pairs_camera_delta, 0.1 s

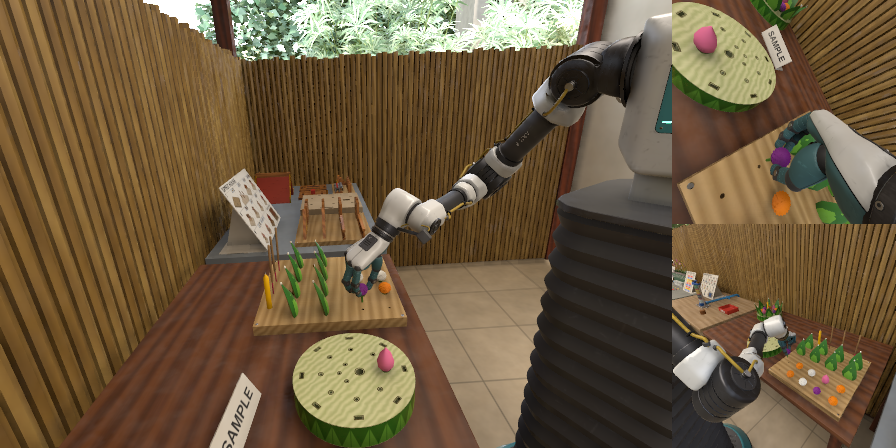R 65 158 813, -6 88 46, -84 21 -50, 23, tips 15 26 124, 24 63 125, 6 66 125, -10 40 59, -21 40 53. Base. Camera 493, -4 -94 -33

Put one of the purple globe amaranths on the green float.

position x=-6 y=-8 z=-48 rotation rx=+0.1 ry=-3.1 rz=-0.8 grip=-15 thumb thumb_x=+1 thumb_y=+10 thumb_z=-2 index index_x=-1 index_y=-6 index_z=-2 middle middle_x=+0 middle_y=-5 middle_z=-2 ring ring_x=+0 ring_y=+1 ring_z=-1 little little_x=+0 little_y=+1 little_z=-1 | base forward=+0 left=+0 turn_left=+0.0
